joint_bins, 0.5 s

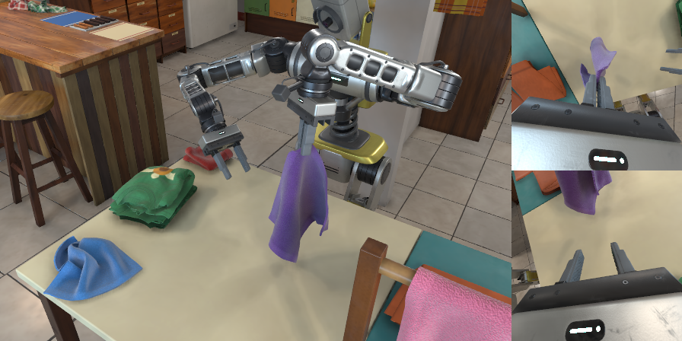R joints 62 52 -63 111 -86 52 -24, 461 -75 994, 23 74 -63, 95 -30 0, 51. L joints 115 27 -87 69 -78 105 13, 525 160 1182, 12 -1 -99, -51 -86 -6, 4. Torso joints 413. Base. Camera 1223 538 1659, -67 -48 -56, -59 81 1

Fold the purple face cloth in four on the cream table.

122 121 130 122 133 118 116 117 138 135 114 137 144 127 62 0 128 128 128 128
